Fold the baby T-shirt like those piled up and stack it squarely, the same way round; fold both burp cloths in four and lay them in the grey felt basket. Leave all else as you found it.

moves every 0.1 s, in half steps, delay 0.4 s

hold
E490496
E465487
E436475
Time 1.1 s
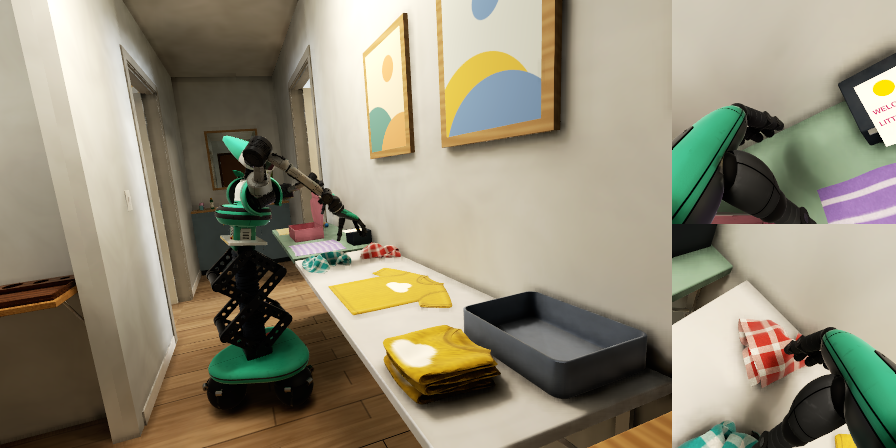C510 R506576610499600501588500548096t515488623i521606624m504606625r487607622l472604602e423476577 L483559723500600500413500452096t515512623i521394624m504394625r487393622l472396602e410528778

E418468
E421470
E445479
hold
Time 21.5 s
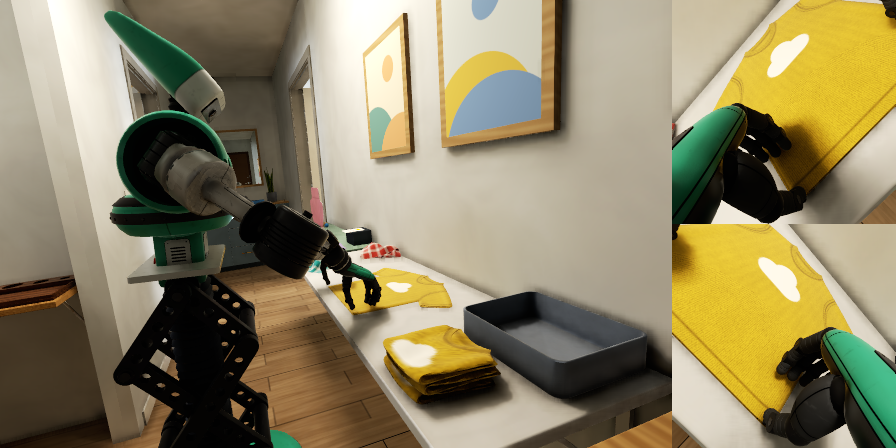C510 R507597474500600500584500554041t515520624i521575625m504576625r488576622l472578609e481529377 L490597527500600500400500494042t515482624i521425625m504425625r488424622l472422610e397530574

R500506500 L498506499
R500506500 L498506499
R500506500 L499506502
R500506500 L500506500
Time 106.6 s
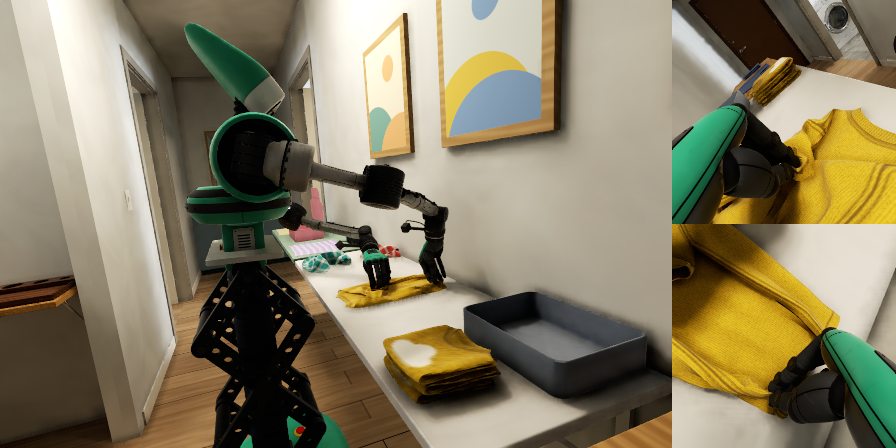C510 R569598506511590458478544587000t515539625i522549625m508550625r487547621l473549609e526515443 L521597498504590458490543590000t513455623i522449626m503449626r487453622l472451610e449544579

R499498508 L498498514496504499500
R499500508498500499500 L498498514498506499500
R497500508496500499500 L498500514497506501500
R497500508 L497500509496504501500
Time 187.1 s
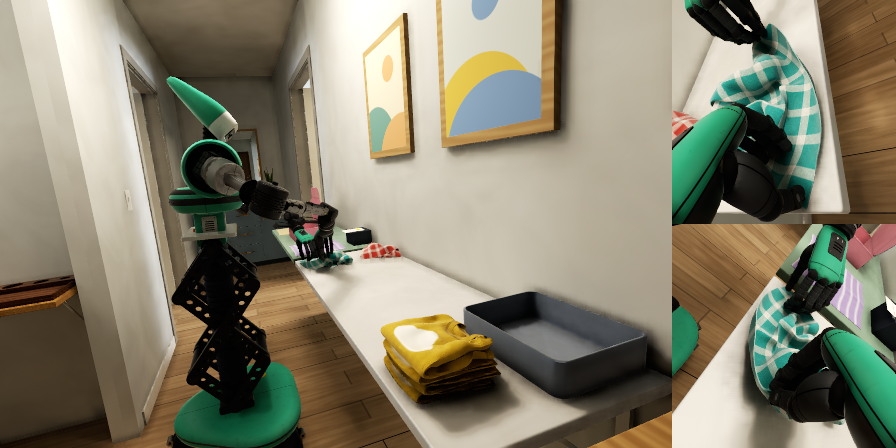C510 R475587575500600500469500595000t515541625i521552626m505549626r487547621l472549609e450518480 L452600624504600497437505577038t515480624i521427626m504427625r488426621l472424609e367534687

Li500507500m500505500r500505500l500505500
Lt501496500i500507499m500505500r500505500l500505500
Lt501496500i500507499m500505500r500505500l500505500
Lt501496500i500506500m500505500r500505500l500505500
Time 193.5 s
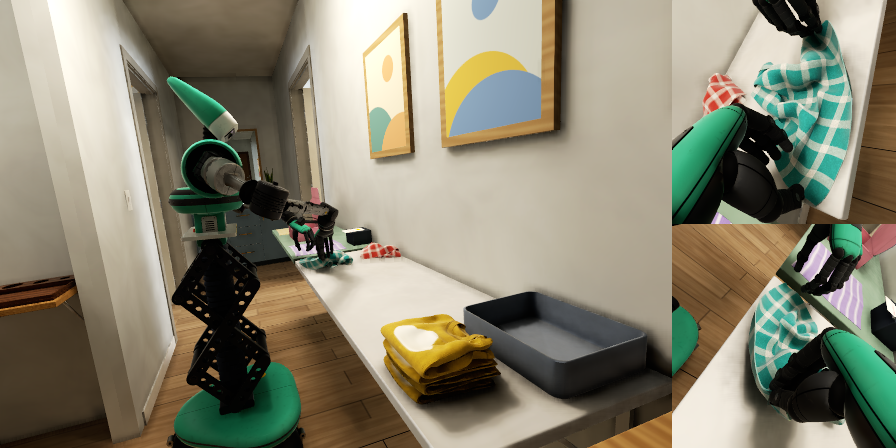C510 R475587575500600500469500595000t515541625i521552626m505549626r487547621l472549609e450518480 L450589626504600498412504547036t515479624i522428626m503428626r487428621l472426609e360533688

L492510499499470502500
L492514498501470503500
L494518498502472501500
L496522499502476501500
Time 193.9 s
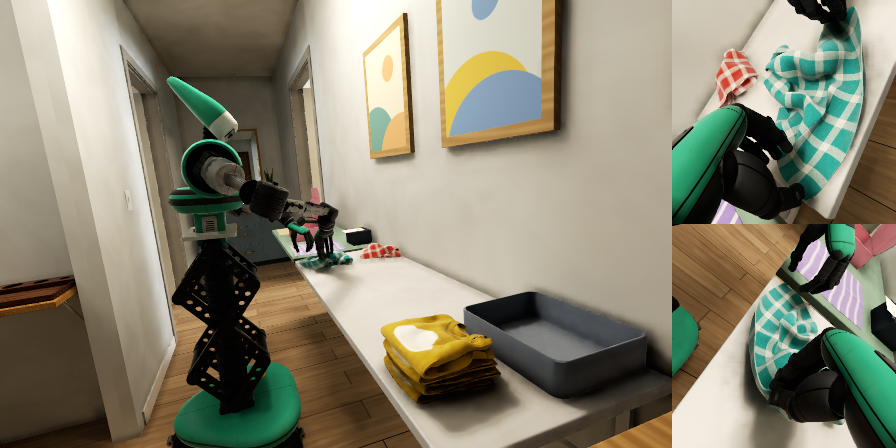C510 R475587575500600500469500595000t515541625i521552626m505549626r487547621l472549609e450518480 L449591626503600499404503528035t515478625i521429626m504428626r487428621l472426609e357537685

L496526499499484502500
L498526499e500506494
L500522500
L500516500
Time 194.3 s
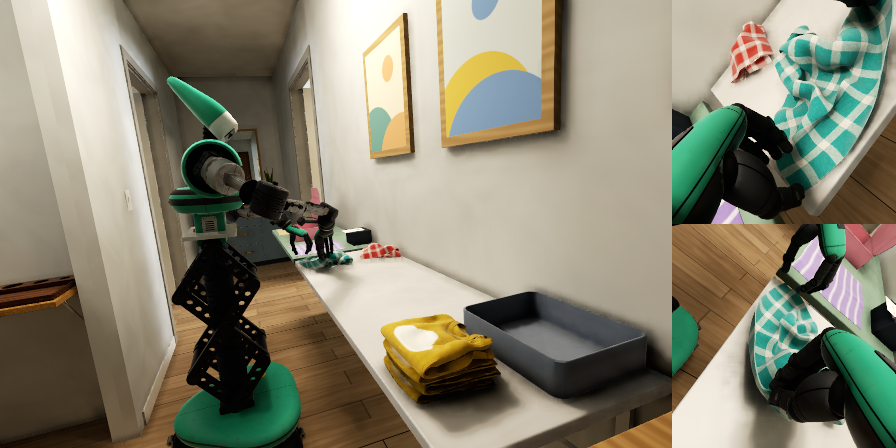C510 R475587575500600500469500595000t515541625i521552626m505549626r487547621l472549609e450518480 L447593626502600500400502505035t515478625i521429626m504428626r487428621l472426609e354542680

L498510499
hold
hold
hold
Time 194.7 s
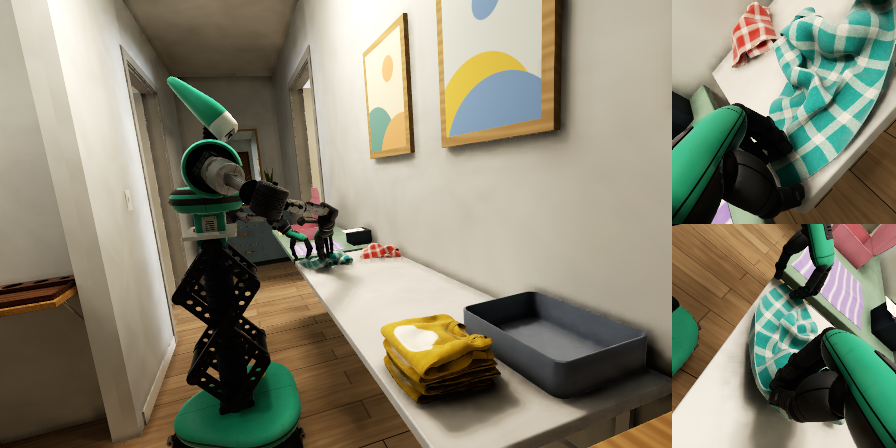C510 R475587575500600500469500595000t515541625i521552626m505549626r487547621l472549609e450518480 L447599625502600500400502498035t515478625i521429626m504428626r487428621l472426609e354545677

hold
L502504501
L500506500
L500506500
L500508500
hold
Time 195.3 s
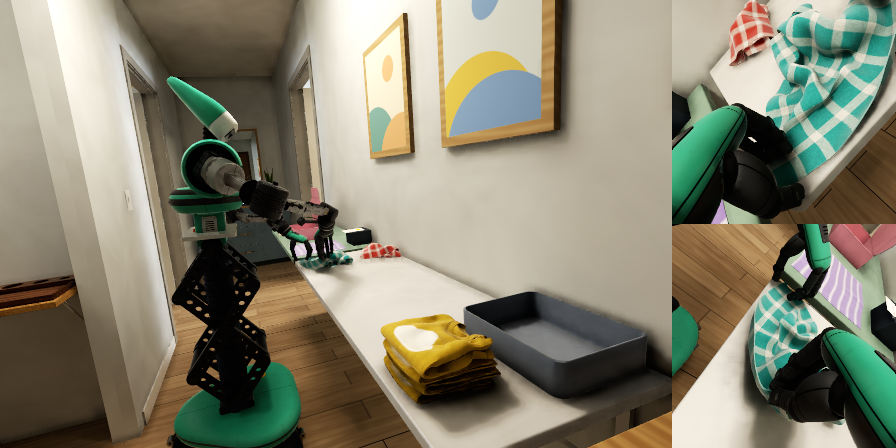C510 R475587575500600500469500595000t515541625i521552626m505549626r487547621l472549609e450518480 L447600625502600499400502498035t515478625i521429626m504428626r487428621l472426609e353545677

Lt501499500
hold
L497506501
hold
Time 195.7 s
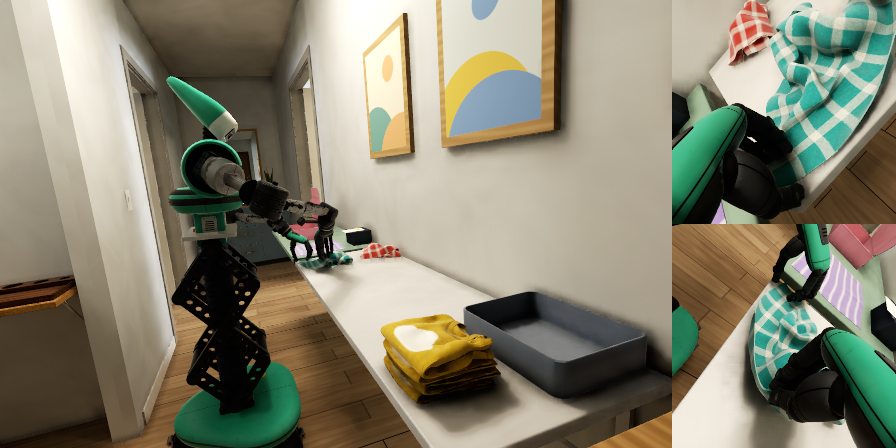C510 R475587575500600500469500595000t515541625i521552626m505549626r487547621l472549609e450518480 L447601625502600499400502499035t514478625i521429626m504428626r487428621l472426609e354545677

L500506500t501499500
Lm500500499
hold
hold
hold
L500506500501500503500m500500501
Lt502498500
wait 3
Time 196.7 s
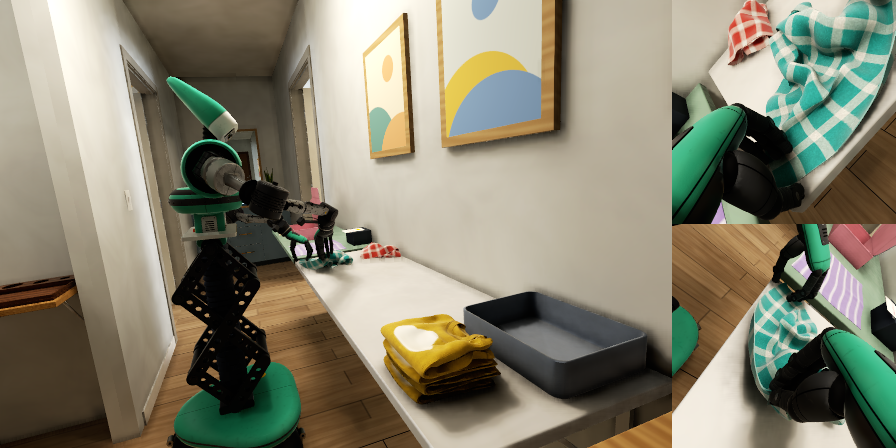C510 R475587575500600500469500595000t515541625i521552626m505549626r487547621l472549609e450518480 L447601625501600499400501499035t515478624i521429626m504429625r487428621l472426609e354545677

L498508499i501499500
hold
Li501498500
Lt500499500
Li500499500
hold
Lt500495500i499505500m500505500r500505500l500505500
hold
L497506501i500505500m500505500r500505500l500505500
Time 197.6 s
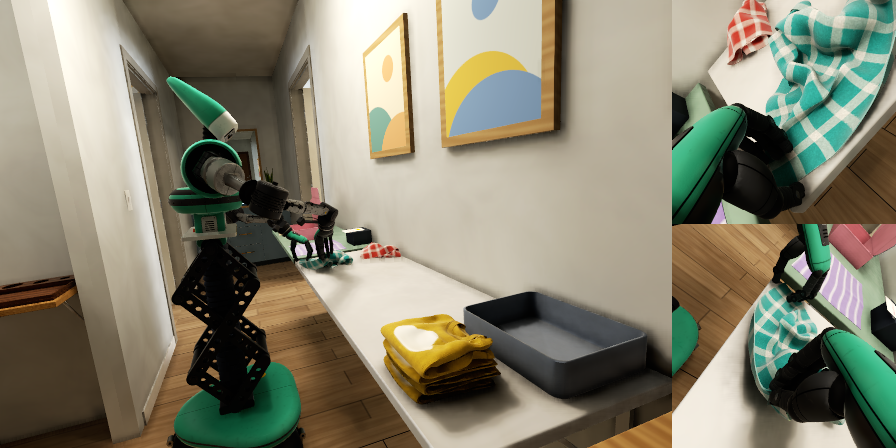C510 R475587575500600500469500595000t515541625i521552626m505549626r487547621l472549609e450518480 L447601625501600500400501499034t515477624i522428625m504429625r487428621l472426609e354545677

Lt500494500i500505500m500505500r500505500l500505500
Lt500494500i500505500m500505500r500505500l500505500
Lt500494500i500505500m500505500r500505500l501506500
Lt500492499i500506500m500505500r500505500l501506500
Lt500491499i500506500m500505500r500505500l500505500
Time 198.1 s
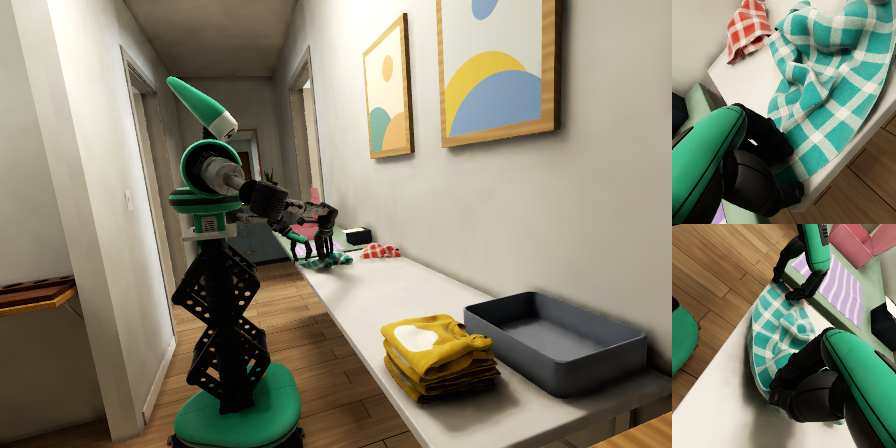C510 R475587575500600500469500595000t515541625i521552626m505549626r487547621l472549609e450518480 L447601625500600500400500499027t515475625i521433625m504434625r487433621l472432609e354545677

Li500506500m500505500r500505500l500505500
Lt500494500i500506500m500505500r500505500l500505500
Lt500495500i500506500m500505500r500505500l500505500
Lt500495500i500506500m500505500r500505500l500506500
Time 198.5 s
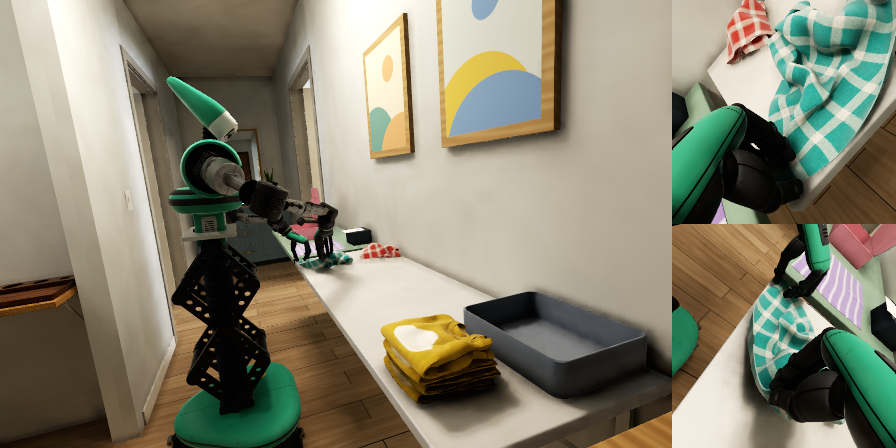C510 R475587575500600500469500595000t515541625i521552626m505549626r487547621l472549609e450518480 L447601625500600500400500499016t515472625i521440626m504440625r487440621l473439609e354545677

L497508501t500494500i500507499m500505500r500505500l500506500
Lt500494500m500505500r500505500l500505500
Lt500496499i500504499m500501500r500505500
Lt501481493i498512495m500505497
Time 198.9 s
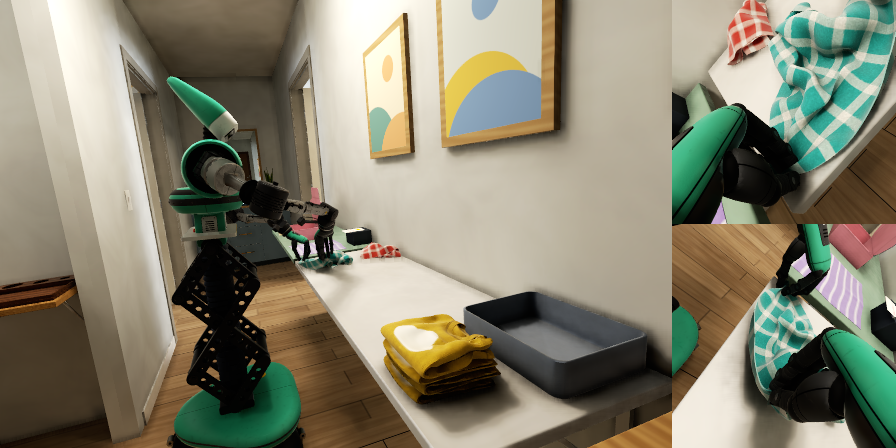C510 R475587575500600500469500595000t515541625i521552626m505549626r487547621l472549609e450518480 L447601625501600500400501499002t515464625i521447626m504447625r487446622l472445609e354545677

Lt503467485i497520491m501509495
L497508501t505458477i497525488m501512494
hold
hold
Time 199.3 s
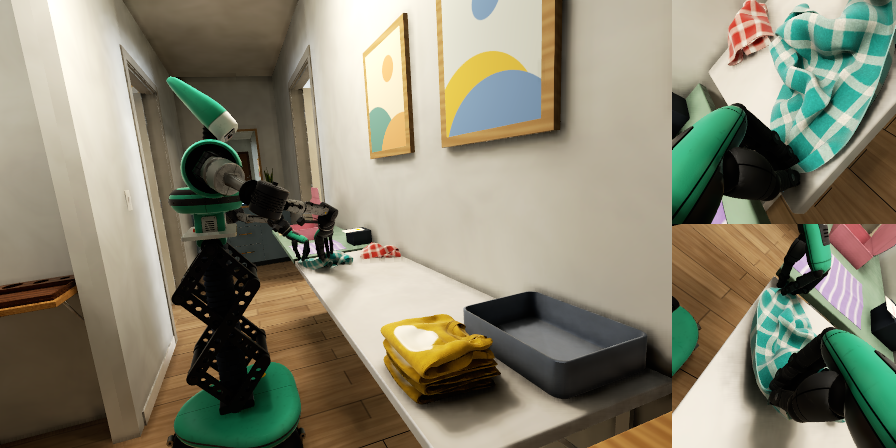C510 R475587575500600500469500595000t515541625i521552626m505549626r487547621l472549609e450518480 L447601625501600500400501499000t515464626i522448626m504449626r487452622l472451609e354545677

Lt505458477
hold
hold
Lm500511494
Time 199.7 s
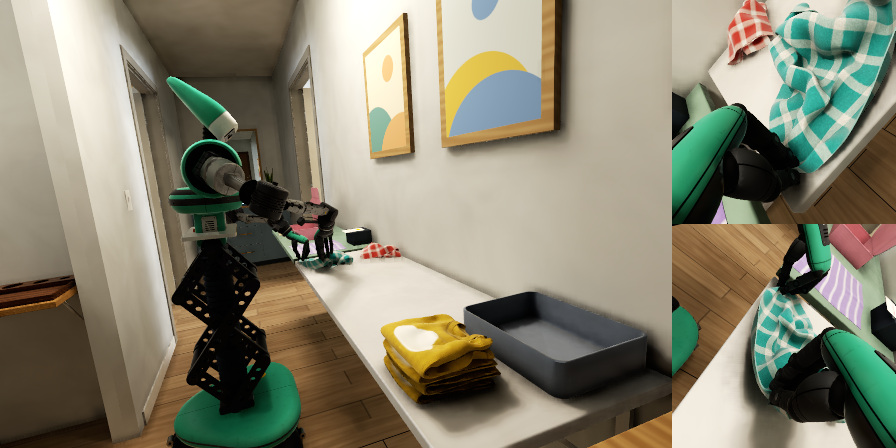C510 R475587575500600500469500595000t515541625i521552626m505549626r487547621l472549609e450518480 L447601626501600500400501499000t516463625i521449626m505450626r487453622l472451609e354545677

hold
hold
L498506499t505458477
hold
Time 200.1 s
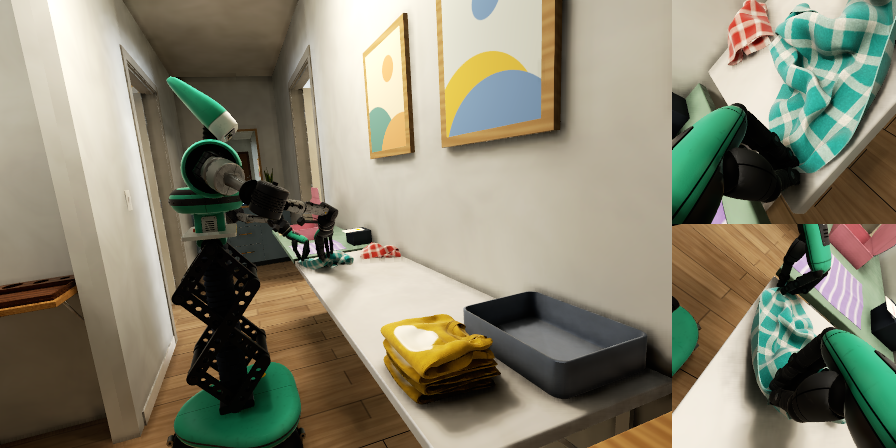C510 R475587575500600500469500595000t515541625i521552626m505549626r487547621l472549609e450518480 L447601625501600500400501499000t516463625i521449626m505451626r487453622l472451609e354545677

Li497525487
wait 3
R503498499500504500500 L504494501
R505496497500508500500 L510480503
R506490494500512500500 L518466504
R507486492500516500500 L522458505
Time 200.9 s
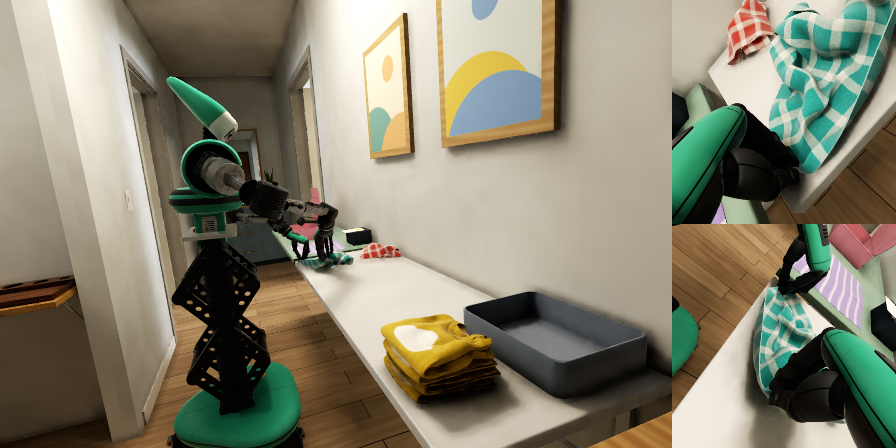C510 R475587575500600500469500595000t515541625i521552626m505549626r487547621l472549609e450518480 L447601625501600500400501499000t515462625i521449626m503452625r487453622l472451609e354545677

R508482494500518500500 L522456505499500502500
R510482495500518500500 L522456505
R511480493500516500500 L522456505
R511478493500516500500 L522456505
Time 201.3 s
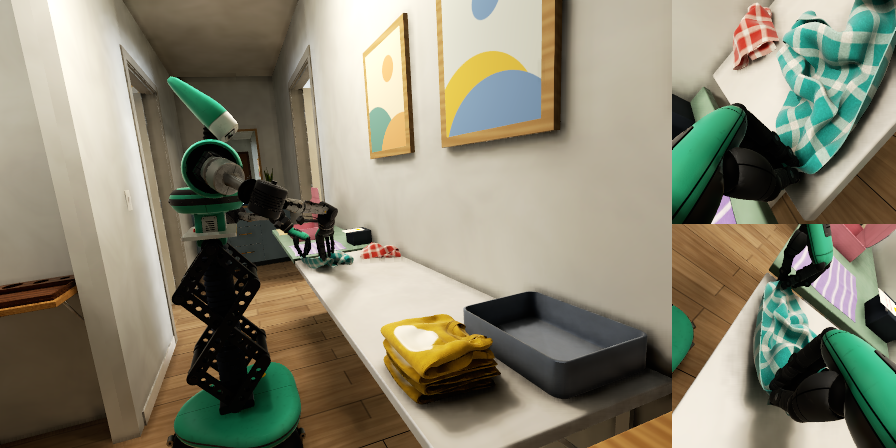C510 R476586574500600500476500597000t515541625i521552626m505549626r487547621l472549609e450518479 L450596626500600500400500499000t515461625i521449626m503451625r487453622l472451609e356545677

R511476493500518500500 L520456504499500502500
R510472495500518500500 L520456504501498503500
R513468494500516500500 L522454505501498503500
R513464494498516499500 L522454505501500504500
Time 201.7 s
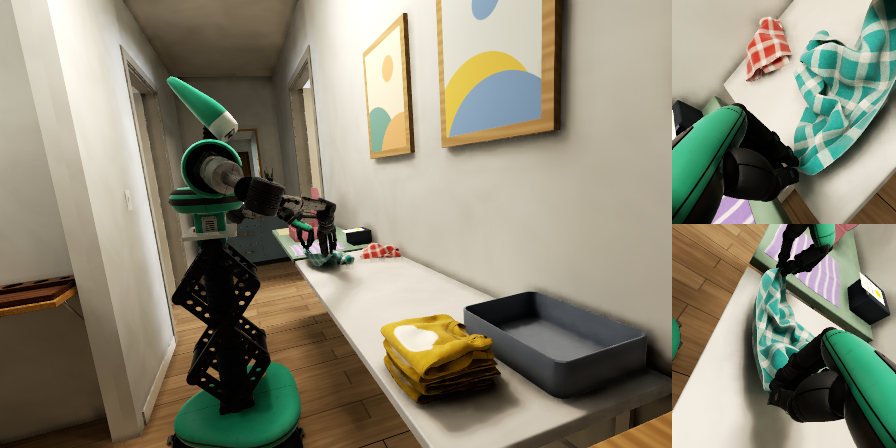C510 R479582573500600500489500599000t515541625i521552626m505549626r487547621l472549609e448515476 L455586627500600500400500499000t515461625i521449626m503451625r487453622l472451609e361545678

R512460495498516499500 L520454504498500506500
R512458495498516499500 L520454504
R513456494498516499500 L520454504501500504500
R512454495497516501500 L518454504502498507500
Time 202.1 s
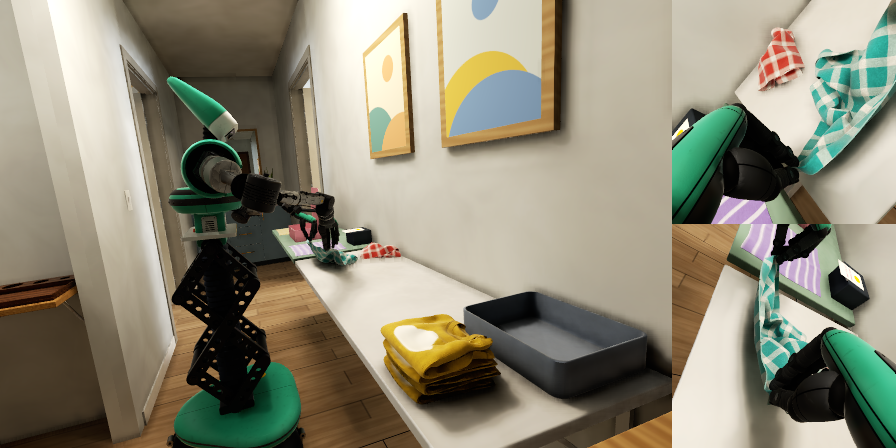C510 R481575571500600500502500600000t515541625i521552626m505549626r487547621l472549609e447513473 L459576628498600500400498498000t515461625i521449626m503451625r487453622l472451609e367545678

R510454495496516501500 L516452503500498506500
R510452495496514501500 L511452504
R508454496497512501500 L508452502501500504500
R503454497497510501500 L506452500500498506500
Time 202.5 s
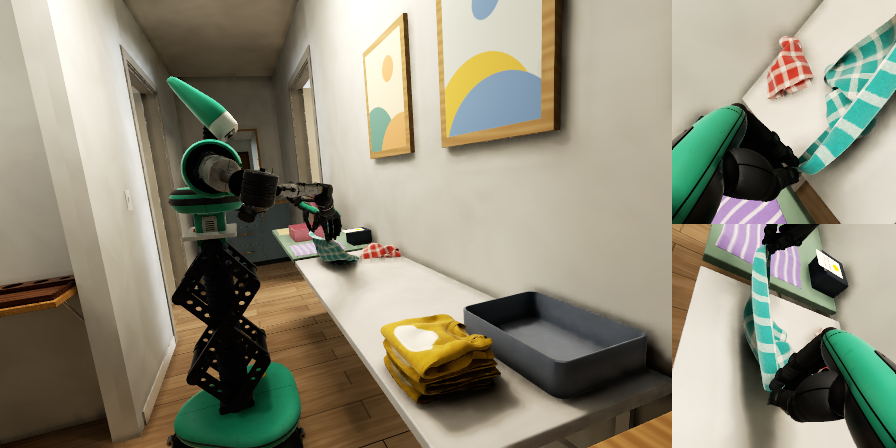C510 R484566570500600498514502599000t516541625i521552626m505549626r487547621l472549609e447509472 L463566629494600500400494497000t515461625i521449626m503451625r487453622l472451609e376544677

R501454496497510501500 L504452499
R503454497496510499500e503480497 L503452499501500504500
R501454496496510499500 L500452500501500504500
R501454496497510501500 L500452500499498504500e533478502
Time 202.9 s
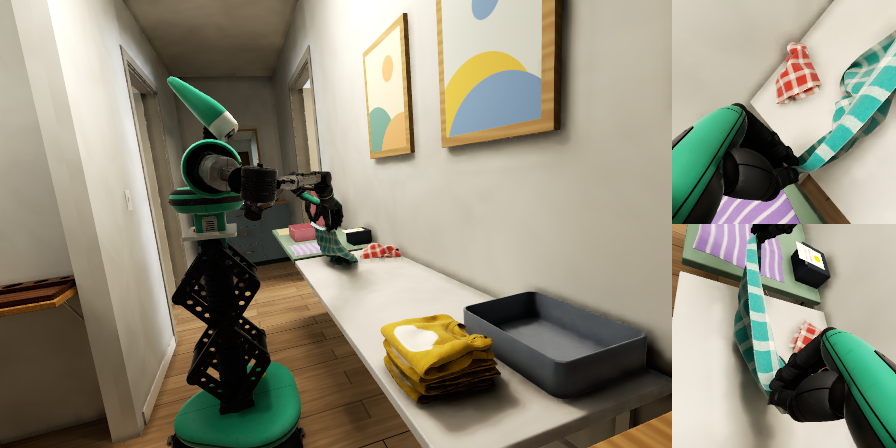C510 R486556569499600496524504597000t516541625i521552626m505550626r487547621l472549609e447506471 L465556629490600500401490497000t515461625i521448626m503451625r487453622l472451609e384542676

R501454496497508503500 L500452500499498504500e532468510
R503452497496508501500 L500452500501500504500e533460515
R503452497496508501500 L500452500501500504500e531456516
R501452496497508501500 L501452498501500504500e529454516
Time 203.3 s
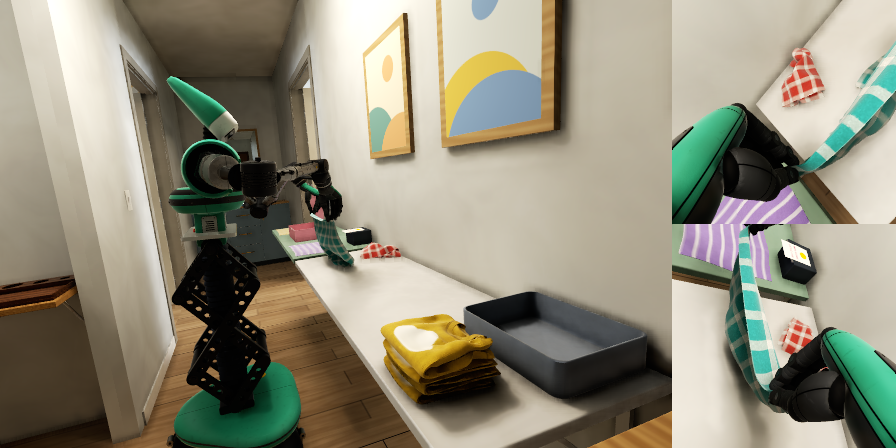C510 R486546568498600494531506595000t516541625i521552626m505550626r487547621l472549609e447502471 L466546629487599499401487496000t515461625i521448626m503451625r487453622l472451609e391540675

R501450498497508501500 L503450499499498504500e527452515
R501450498496506501500m500488493 L500450500499498504500e525452514
R501450498495506503500 L500452500499500504500e523452514
R501450498495506503500 L502452501501500504500e522450511
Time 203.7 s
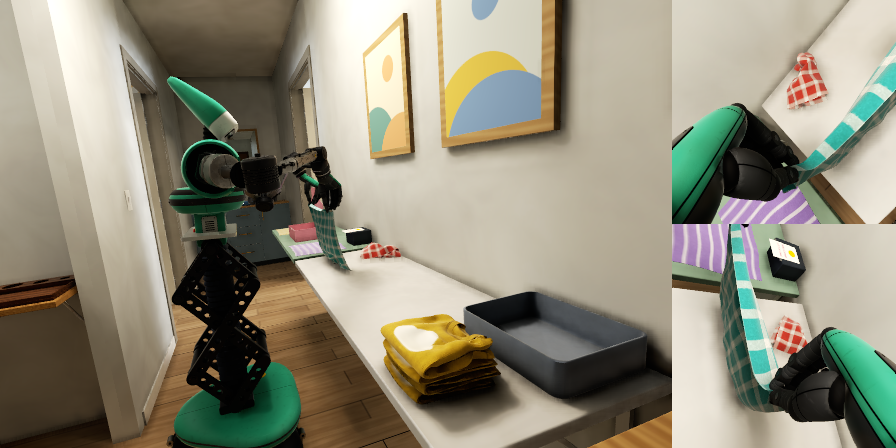C510 R486536567497600491536509593000t516542625i521552626m505550626r487547621l472549609e449500471 L466535629485599499401485495000t515461625i521448626m503451625r487453622l472451609e398532678

R501448498496506501500 L502450501501498504500e520448511
R501448498497504501500 L500450500e516450509
R501458498497504503500 L500460500499500502500e510460507
R500470500 L500472500499500502500e507470504
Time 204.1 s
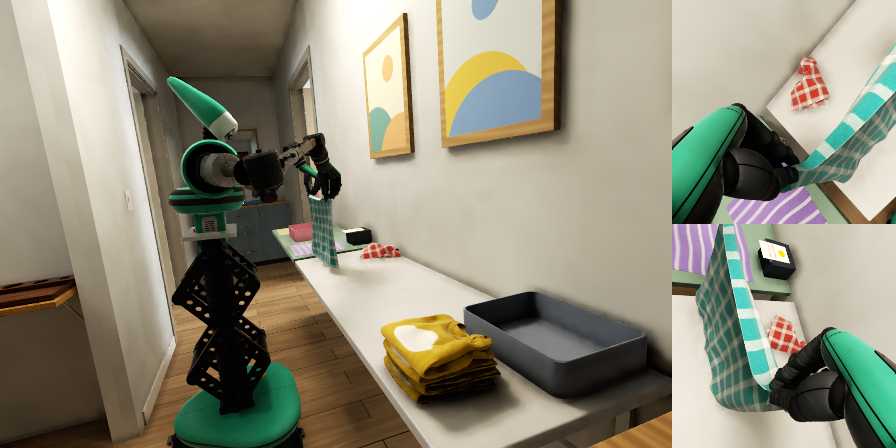C510 R486525567495599489541512590000t516542625i521552626m505550626r487547621l472549609e451497473 L466524628482598499402482494000t515460625i521448626m503451625r487453622l472451609e404521681

R500484500 L499486502
L499496502
hold
hold
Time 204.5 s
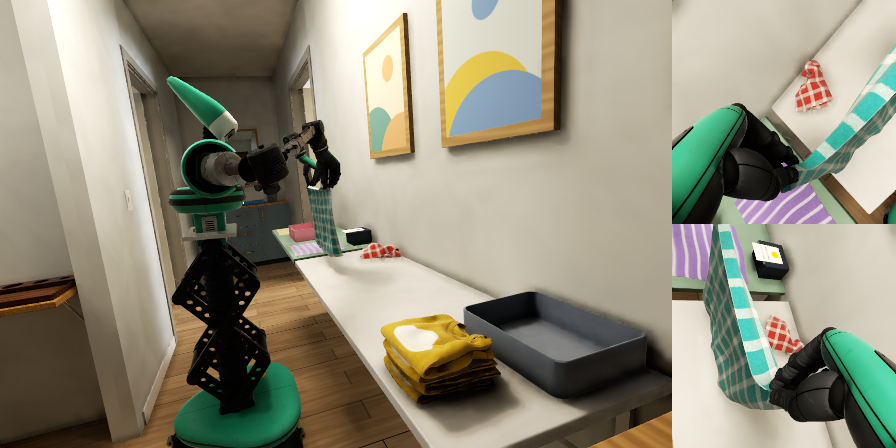C510 R486515567493599487544515589000t516542625i521552626m506550626r487547621l472549609e454494476 L466515628480598499402480494000t515460625i521448626m503451625r487453622l472451609e408511682

hold
hold
hold
hold
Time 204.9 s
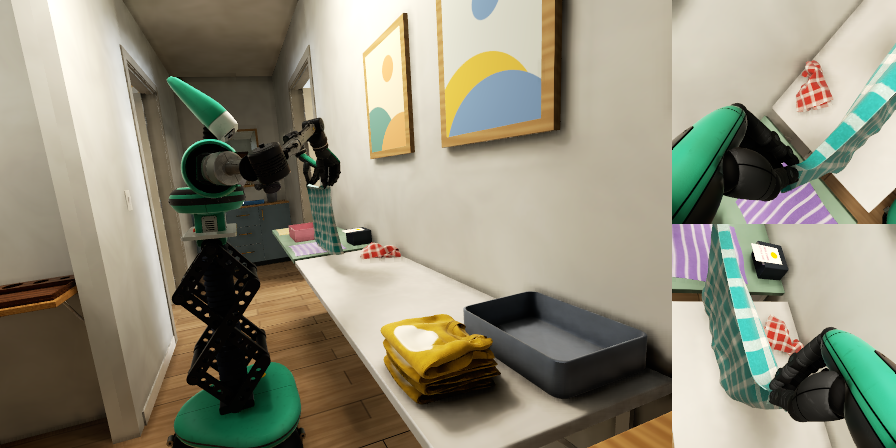C510 R486514567493599487544515589000t516542625i521552626m506550626r487547621l472549609e454493477 L466514628480598499402480493000t515460625i521448626m503451625r487453622l472451609e408509683

hold
hold
hold
R499500504 L499500504e496494505
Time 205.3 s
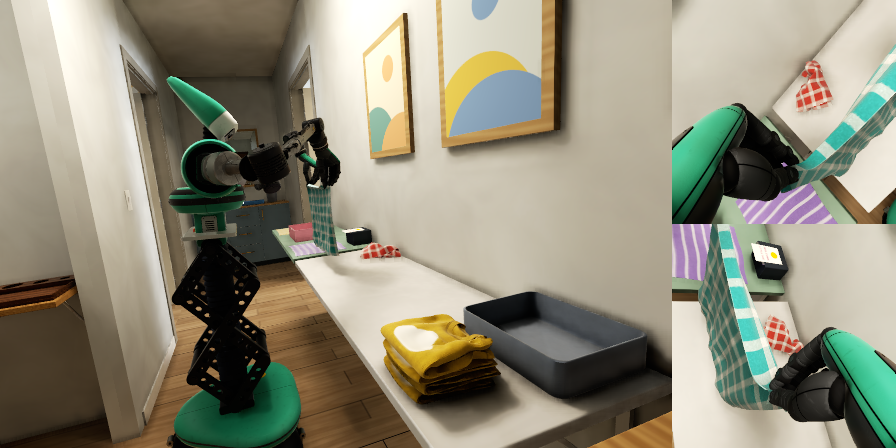C510 R486514567493599487544515589000t516542625i521552626m506550626r487547621l472549609e454493477 L466514628480598499402480493000t515460625i521448626m503451625r487453622l472451609e408509683

R497500510 L498500508500502500500e489490513
R495500515 L496502513500504500500e484488516
R493500521 L496502518500504500500e479488519
R493500523 L496500518500504500500e477488520
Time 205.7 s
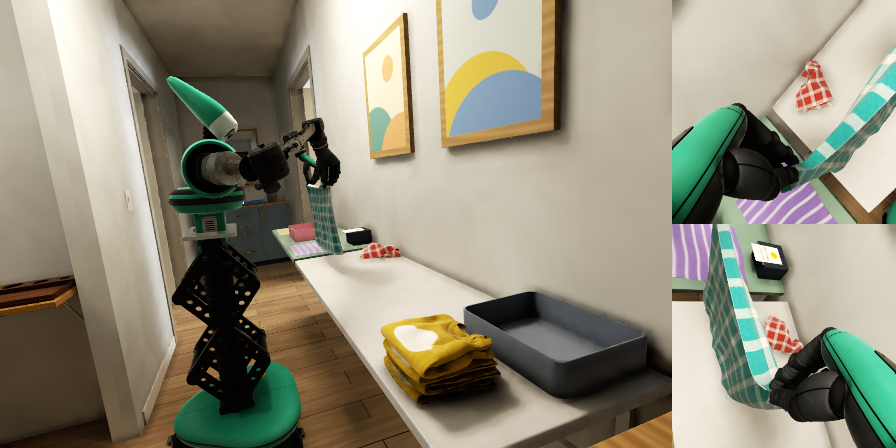C510 R486514567493599487544515589000t516542625i521552626m506550626r487547621l472549609e454493477 L466514628480598499402480493000t515460625i521448626m503451625r487453622l472451609e408509683

R493500521499500497500 L494500517500504500500e480488517
R494500517 L496500513500504500500e480490517
R494500513 L497500510e486490512
hold
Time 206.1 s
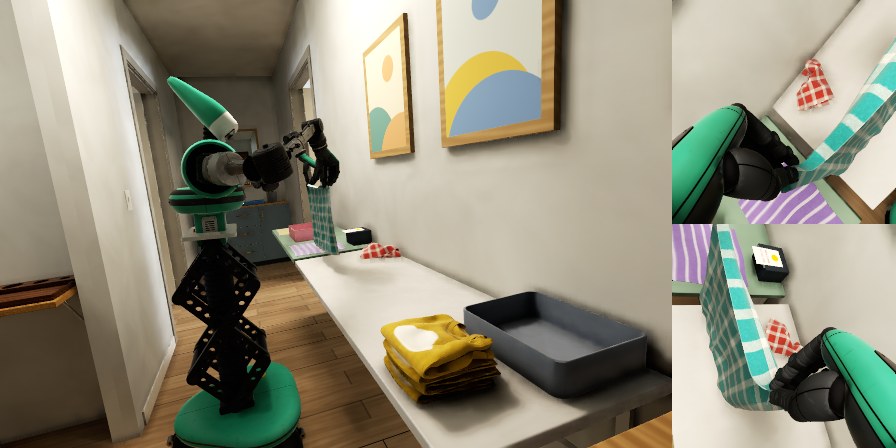C510 R485514571493599487543515589000t516542625i521552626m506550626r487547621l472549609e456493479 L465514631480598499402480496000t515460625i521448626m503451625r487453622l472451609e405506686

hold
R500500500
hold
hold
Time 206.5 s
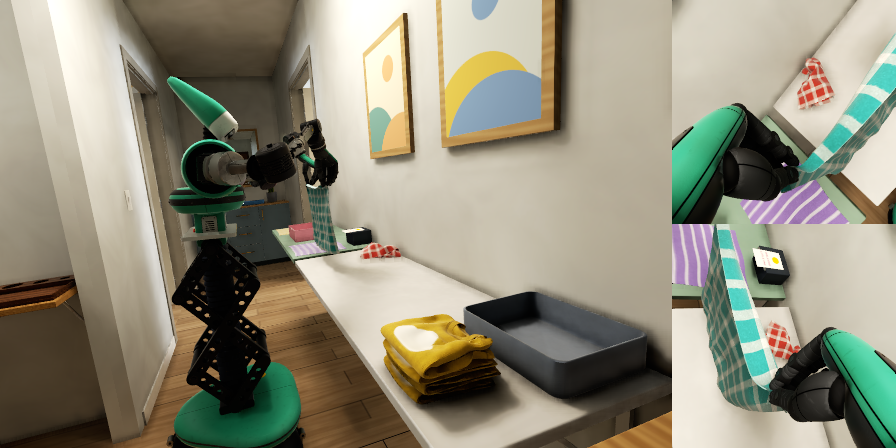C510 R484514574494599486544515589000t516542625i521552626m506550626r487547621l472549609e458493482 L465514634480598500402480498000t515460625i521448626m503451625r487453622l472451609e401504689

hold
hold
B500497500
B500492500
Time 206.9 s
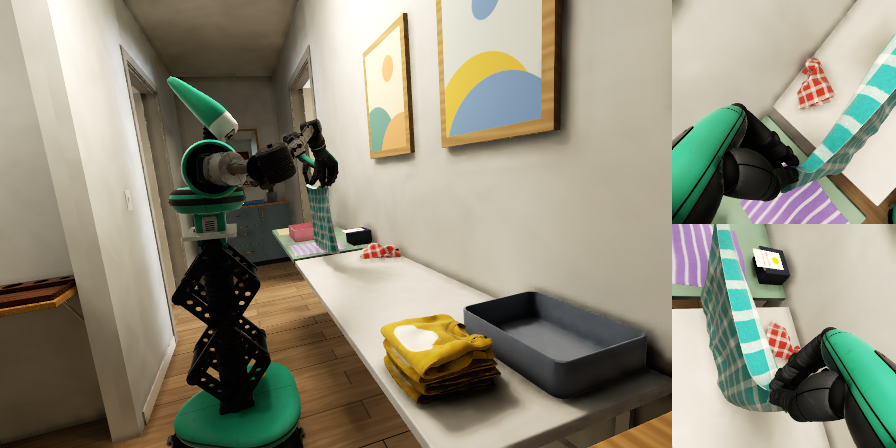C510 R484514574494599486544515589000t516542625i521552626m506550626r487547621l472549609e458493482 L465514634480598500402480498000t515460625i521448626m503451625r487453622l472451609e401504689

B500485500
B500479500
B500472500
B500466500
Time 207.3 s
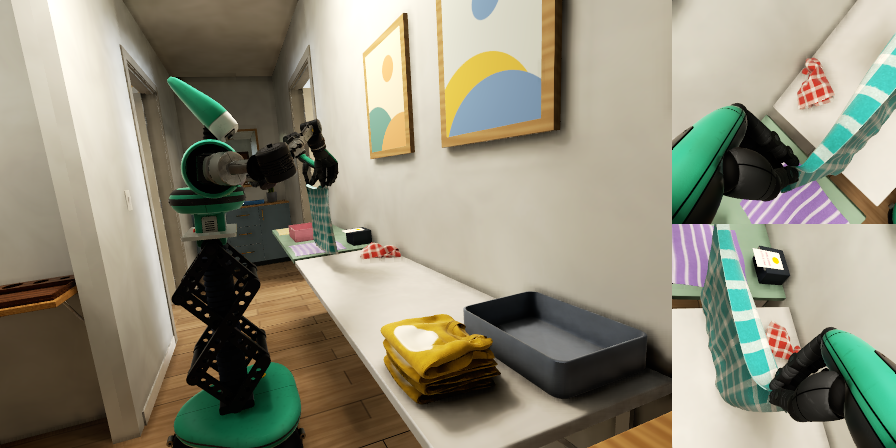C510 R484514574494599486544515589000t516542625i521552626m506550626r487547621l472549609e458493482 L465514634480598499402480498000t515460625i521448626m503451625r487453622l472451609e401504689

B500460500
B499456500
B499452500
B500448500
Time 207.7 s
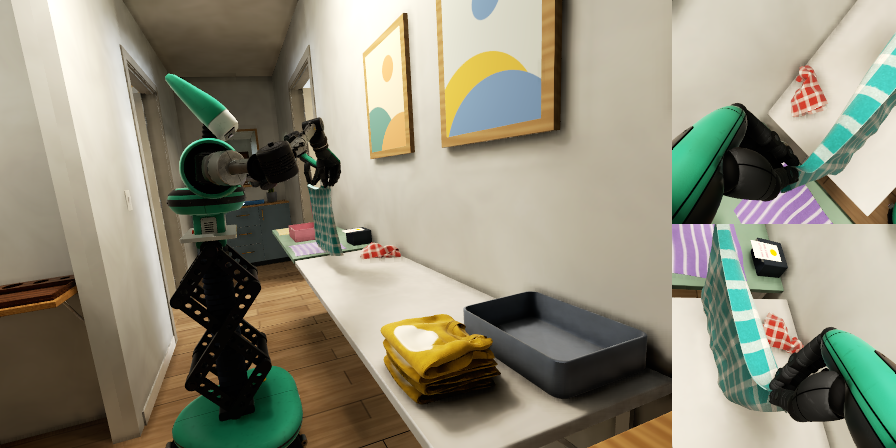C510 R488514564494599486544515589000t516542625i521552626m506550626r487547621l472549609e461493473 L468514624480598499402480498000t515460625i521448626m503451625r487453622l472451609e404504680

B500444500
B500442500
B500441500
B499441499
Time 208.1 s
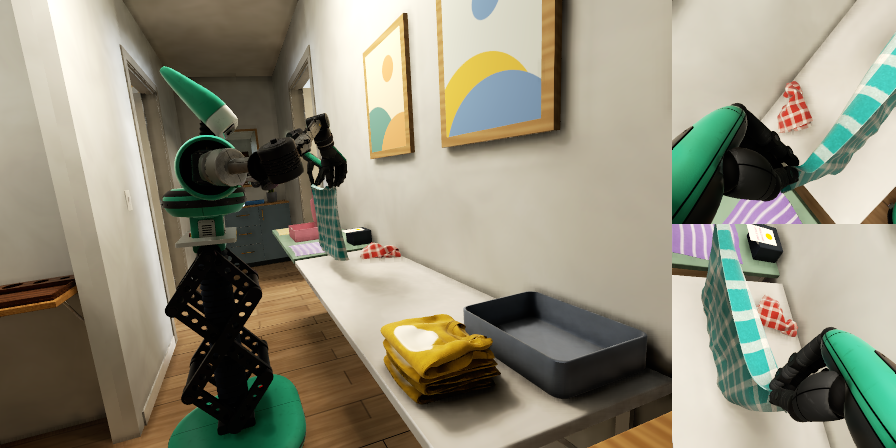C510 R493514545494599486544515589000t516542625i521552626m506550626r487547621l472549609e466493455 L474514605480598499402480498000t515460625i521448626m503451625r487453622l472451609e410504662

B499441499
B500442500
B500443500
B500446500
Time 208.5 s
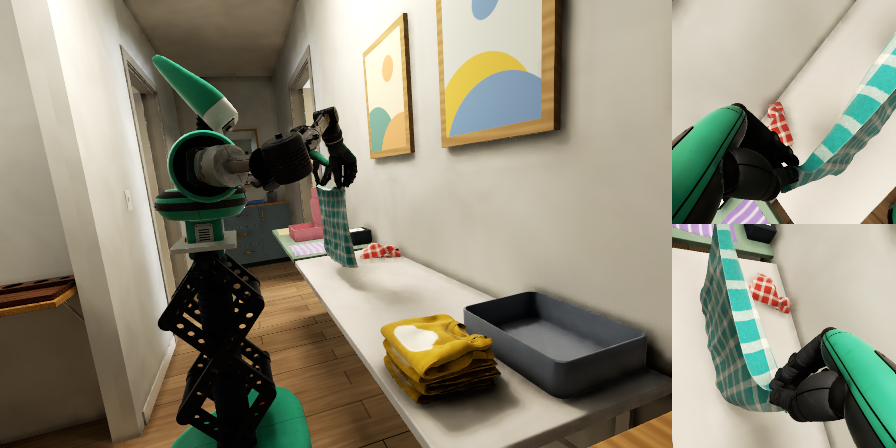C510 R501514520494599486544515589000t516542625i521552626m506550626r487547621l472549609e474493432 L482514580479598500402479498000t515460625i521448626m503451625r487453622l472451609e417504638

B500449500
B500454500
L497498503 B499458500
B499464500
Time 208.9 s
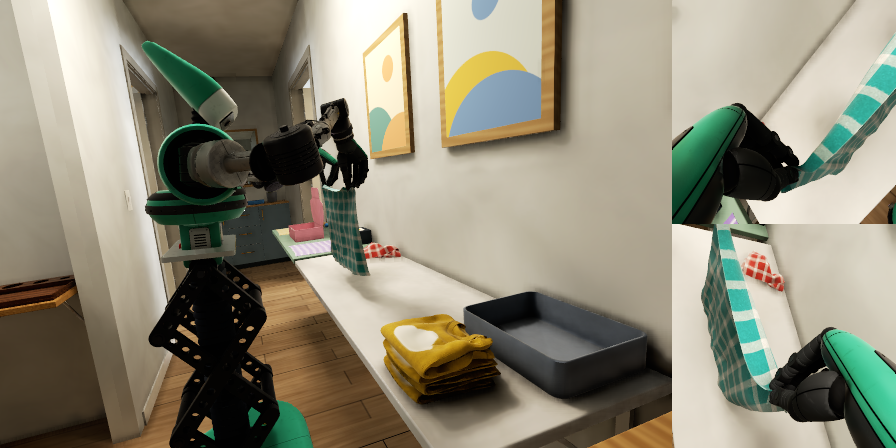C510 R509514496494599486544515589000t516542625i521552626m506550626r487547621l472549609e481493407 L489514556480598500402480498000t515460625i521448626m503451625r487453622l472451609e425504614

B500469500
B500476500
B500482500
B500489500
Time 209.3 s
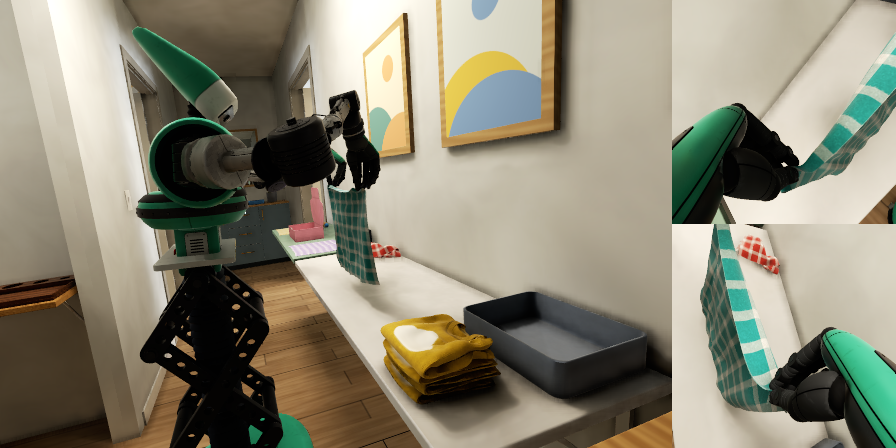C510 R515514477494599486544515589000t516542625i521552626m506550626r487547621l472549609e488493387 L495514537479598500402479498000t515460625i521448626m503451625r487453622l472451609e431504594

hold
hold
hold
L499500502
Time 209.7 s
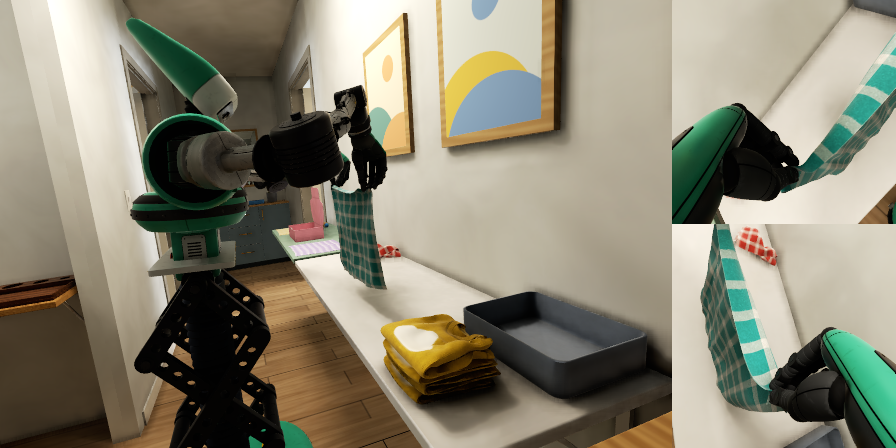C510 R518514467494599487544515589000t516542625i521552626m506550626r487547621l472549609e491493377 L498514527479598500402479498000t515460625i521448626m503451625r487453622l472451609e434504584

hold
hold
hold
hold
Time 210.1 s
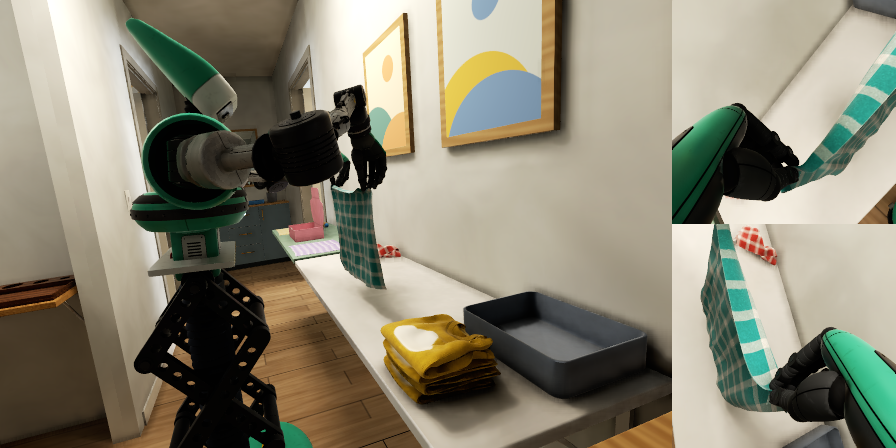C510 R517514468494599486544515589000t516542625i521552626m506550626r487547621l472549609e491493376 L498514528480598499402480498000t515460625i521448626m503451625r487453622l472451609e435504583

hold
hold
hold
hold
